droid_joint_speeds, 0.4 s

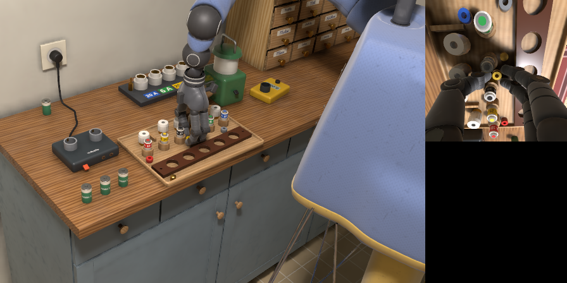R joints 112 10 -112 124 -63 8 43, 534 80 888, 0 0 -100, -93 38 0, 18, tips 0 -22 177, 15 19 178, -15 19 178. Torso joints 630. Camera -201 1221 1817, 41 -71 -57, -83 -55 9

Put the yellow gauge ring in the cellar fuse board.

[0.00, 0.00, 0.00, 0.00, 0.00, 0.00, 0.00, 1.00, 0.000, 0.005, 0.001, 0.000, -0.011, 0.000, 0.000, -0.011, 0.000, 0.000]
